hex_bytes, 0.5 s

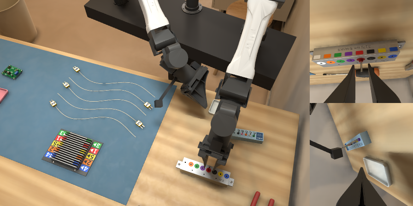R 115 759 497, 76 51 -40, -25 81 54, 0. L 116 784 303, -28 74 -62, 91 1 -41, 23. Camera 829, -5 83 56, 100 6 0

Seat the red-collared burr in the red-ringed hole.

8038167F87EA7F48056787B57FA638801803800684
